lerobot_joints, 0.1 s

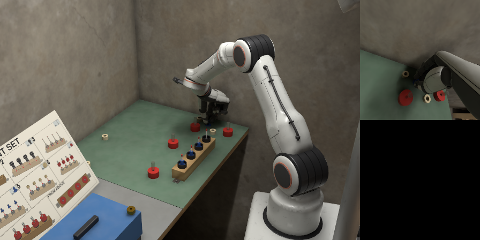R joints 48 39 89 -66 52 94, 441 -595 33, 8 -8 -99, -46 -89 3, 2, tips 21 54 177, 34 78 178, 9 76 178, -14 57 94, -31 55 84. Torso joints 568. Base. Camera 115 1012 959, 24 -84 -49, -96 -27 -1
{"j1.pos": 48.0, "j2.pos": 39.1, "j3.pos": 88.9, "j4.pos": -66.4, "j5.pos": 51.9, "j6.pos": 94.0, "grip.pos": 1, "thumb_x.pos": 21.4, "thumb_y.pos": 54.0, "thumb_z.pos": 177.0, "index_x.pos": 33.6, "index_y.pos": 77.8, "index_z.pos": 178.2, "middle_x.pos": 9.2, "middle_y.pos": 75.7, "middle_z.pos": 178.1, "ring_x.pos": -14.5, "ring_y.pos": 57.5, "ring_z.pos": 93.6, "little_x.pos": -30.5, "little_y.pos": 55.3, "little_z.pos": 84.3, "t1.pos": 568.4, "forward.pos": 0.0, "left.pos": 0.0, "turn_left.pos": 0.0}

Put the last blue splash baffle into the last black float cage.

{"j1.pos": 48.0, "j2.pos": 39.1, "j3.pos": 88.9, "j4.pos": -66.4, "j5.pos": 51.9, "j6.pos": 94.0, "grip.pos": 0, "thumb_x.pos": 22.0, "thumb_y.pos": 60.7, "thumb_z.pos": 175.5, "index_x.pos": 33.2, "index_y.pos": 75.8, "index_z.pos": 177.3, "middle_x.pos": 9.2, "middle_y.pos": 71.8, "middle_z.pos": 177.6, "ring_x.pos": -14.5, "ring_y.pos": 57.5, "ring_z.pos": 89.6, "little_x.pos": -29.5, "little_y.pos": 56.3, "little_z.pos": 80.9, "t1.pos": 568.4, "forward.pos": 0.2, "left.pos": 0.0, "turn_left.pos": 0.0}
